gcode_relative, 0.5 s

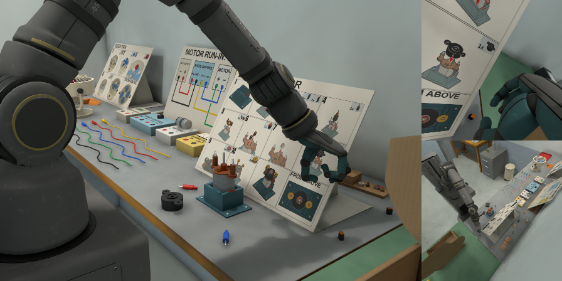R 543 -86 104, 0 0 -100, 75 -66 0, 11, tips 14 22 90, 15 54 91, 5 37 62. Base. Camera -30 -522 411, 56 77 -30, 81 -59 -1

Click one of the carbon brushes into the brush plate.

G91 G1 X8.4 Y-27.8 Z-53.0 A0.2 B0.3 C5.0 S9.6
M100 (index) -1.0 1.3 0.3
M100 (middle) -0.2 0.0 1.0
